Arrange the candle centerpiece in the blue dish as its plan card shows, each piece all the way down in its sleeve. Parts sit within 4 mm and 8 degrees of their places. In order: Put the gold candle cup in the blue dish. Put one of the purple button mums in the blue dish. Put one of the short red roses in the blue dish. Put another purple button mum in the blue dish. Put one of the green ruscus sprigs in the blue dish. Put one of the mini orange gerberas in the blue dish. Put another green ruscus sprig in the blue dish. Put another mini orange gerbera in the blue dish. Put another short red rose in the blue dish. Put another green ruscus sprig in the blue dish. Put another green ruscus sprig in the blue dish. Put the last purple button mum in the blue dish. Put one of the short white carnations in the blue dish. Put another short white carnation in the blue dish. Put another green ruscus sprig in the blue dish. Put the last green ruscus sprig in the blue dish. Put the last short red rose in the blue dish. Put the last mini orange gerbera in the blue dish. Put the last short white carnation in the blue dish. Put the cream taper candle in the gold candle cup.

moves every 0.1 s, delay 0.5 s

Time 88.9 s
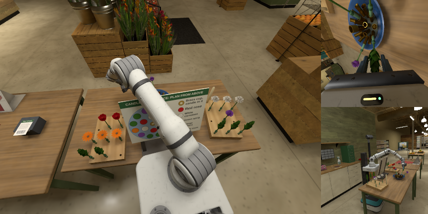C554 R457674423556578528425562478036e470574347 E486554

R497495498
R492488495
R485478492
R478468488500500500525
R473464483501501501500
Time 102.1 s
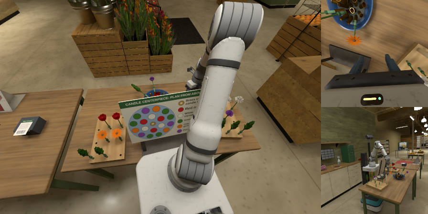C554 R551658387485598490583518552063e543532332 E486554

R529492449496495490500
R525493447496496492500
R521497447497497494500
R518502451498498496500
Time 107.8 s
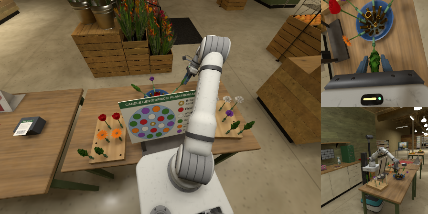C554 R543660424461589476500527596037e547563359 E486554

hold
hold
R498502499
R497506499
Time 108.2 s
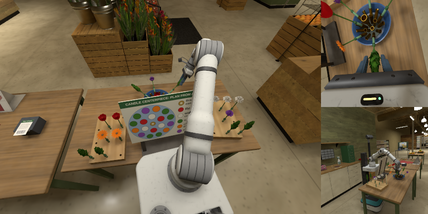C554 R538665426460589476500526597037e545566362 E486554

R494509498
R492510497
R488513496
R485516496
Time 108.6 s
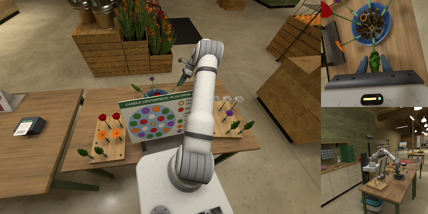C554 R538665426460589476501526597037e545566362 E486554

R486515496
R490510497
R496505498
hold
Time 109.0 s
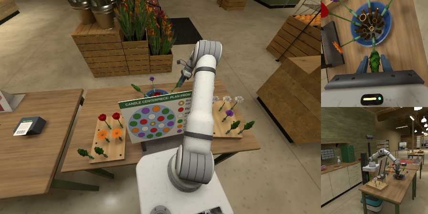C554 R535669426460589476501526597037e544567362 E486554

hold
R500501500500500500511
hold
hold
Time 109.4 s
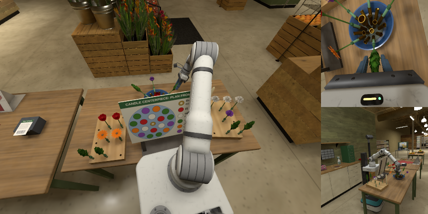C554 R530674424460589476501526597037e541568363 E486554

hold
R502494501
R505486503
R511474507
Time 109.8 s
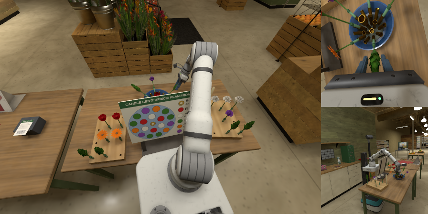C554 R530675424460589476500526596044e541568363 E486554

R517463509
R515459509
R505465504
R487470497500499500525
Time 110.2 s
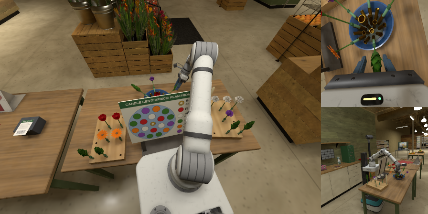C554 R530674424460589476500526597048e541568363 E486554

R468472488501498500500
R455472481502498499500
R451473478503497498500
R452475477504496497500
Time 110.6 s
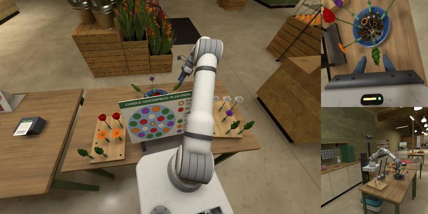C554 R536660428460589476501526597048e543565361 E486554

R453476476505495496500
R453477474506494496500
R453478473507493495500
R454479472507492495500
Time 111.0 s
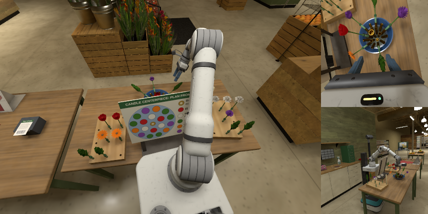C554 R523649423462590477499524597071e538554355 E486554

R454479470507491495500
R455479469507492494500
R456480467506492494500
R457481466506492494500
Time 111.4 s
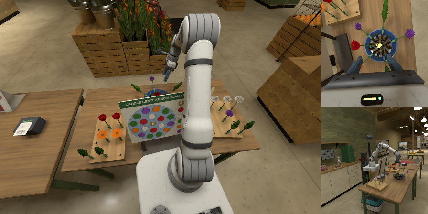C554 R504639413468593482493517598073e527541344 E486554

R459482465506492494500
R460482463506492494500
R461483460505491494500
R462484458505491494500
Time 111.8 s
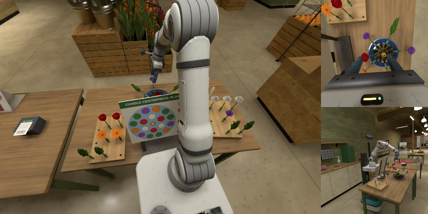C554 R486631401478597489482508598073e517530330 E486554

R464486457505492494500
R466487456505492493500
R467490454504492493500
R468493452504491493500
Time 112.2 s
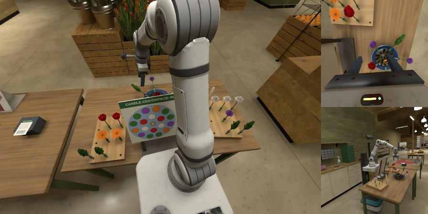C554 R471625389486599494473502596073e511523316 E486554

R469496451504491493500
R471501450504492493500
R473507450504492493500
R476515451503492493500
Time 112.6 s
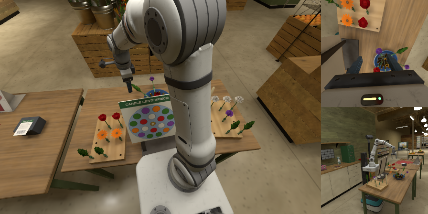C554 R455618370497600502461497592073e507519303 E486554

R479523453503492492500
R482533458503493493500
R486543465502494494500
R491551473501495496500
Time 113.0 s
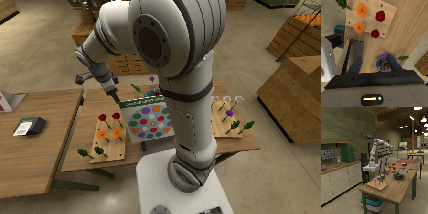C554 R442618350507599508450496586073e504518294 E486554

R496555482501496497500
R499556489501498498500
R501555494500499499500
R502548498
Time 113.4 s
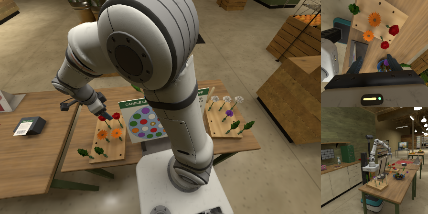C554 R435626334515598514441498581073e497519290 E486554

R503537501
R503523502500500500500
R502511501
R501504500
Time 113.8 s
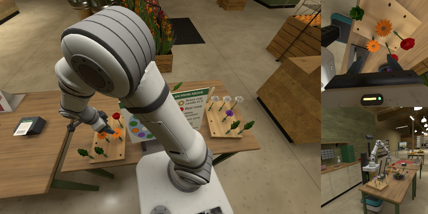C554 R433650325520597517437500578073e483525292 E486554

hold
hold
hold
R501506502
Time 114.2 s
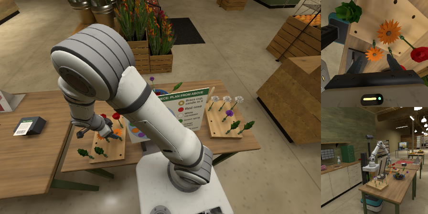C554 R434664325520597516437500577073e474531295 E486554

R503512503500500500497
R504518504
R504520504
R504517503500500500497
R503512502
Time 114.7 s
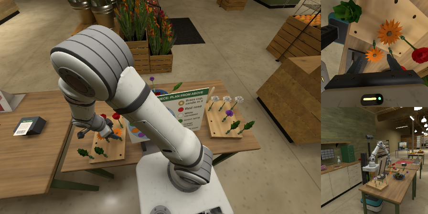C554 R434664325520597516437500577073e473532296 E486554

R501506501500500501497
hold
R500500500500500500497
hold
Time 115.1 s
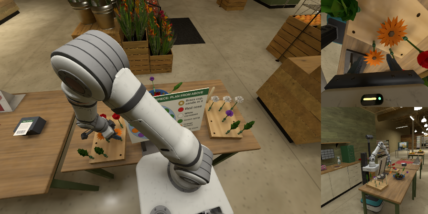C554 R435669326520597516437500577070e470535298 E486554

R500500499500500500497
hold
R500500500500500500497
R500495500
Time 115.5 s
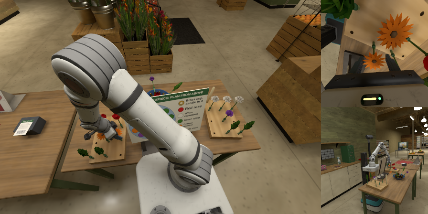C554 R436674327519597516437500577064e468537299 E486554

R500487500500500500497
R501474500500500500497
R501461500500499500497
R501451501501499499497
